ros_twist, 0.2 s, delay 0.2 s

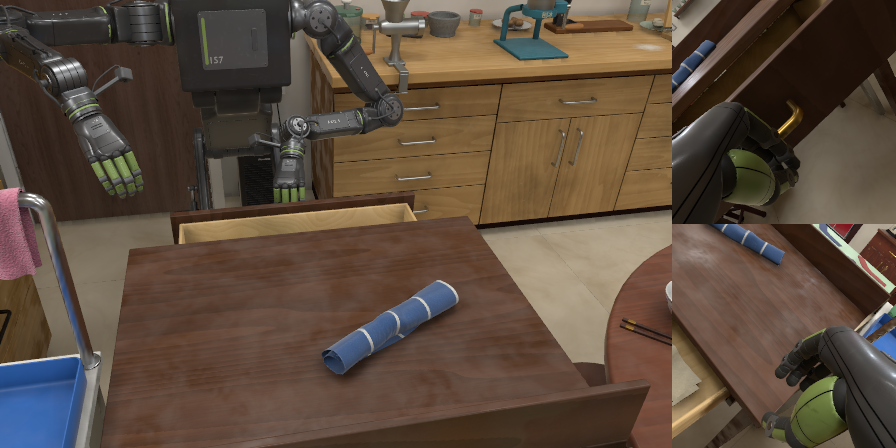R 541 -236 927, 0 18 -98, 90 43 8, 36, tips 15 21 124, 21 72 125, 4 72 126, -13 73 122, -27 75 109. L 331 77 693, 28 -7 -96, -93 25 -29, 0, tips 15 -43 124, 22 -52 125, 4 -48 125, -12 -48 121, -27 -53 109. Base. Camera 1616 -62 1496, -82 18 -54, 20 98 1

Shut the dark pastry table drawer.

right_twist: {linear: {x: 0.000, y: 0.000, z: 0.000}, angular: {x: 0.00, y: 0.00, z: 0.00}}
right_gripper: {position: 0.036}
right_thumb: {thumb_x: 0.000, thumb_y: 0.000, thumb_z: 0.000}
right_index: {index_x: 0.000, index_y: 0.000, index_z: 0.000}
right_middle: {middle_x: 0.000, middle_y: 0.000, middle_z: 0.000}
right_ring: {ring_x: 0.000, ring_y: 0.000, ring_z: 0.000}
right_little: {little_x: 0.000, little_y: 0.000, little_z: 0.000}
left_twist: {linear: {x: 0.042, y: 0.001, z: -0.001}, angular: {x: 0.00, y: 0.01, z: 0.07}}
left_gripper: {position: 0.000}
left_thumb: {thumb_x: 0.000, thumb_y: 0.000, thumb_z: 0.000}
left_index: {index_x: 0.000, index_y: 0.000, index_z: 0.000}
left_middle: {middle_x: 0.000, middle_y: 0.000, middle_z: 0.000}
left_ring: {ring_x: 0.000, ring_y: 0.000, ring_z: 0.000}
left_little: {little_x: 0.000, little_y: 0.000, little_z: 0.000}
cmd_vel: {linear: {x: 0.000, y: 0.000}, angular: {z: 0.00}}
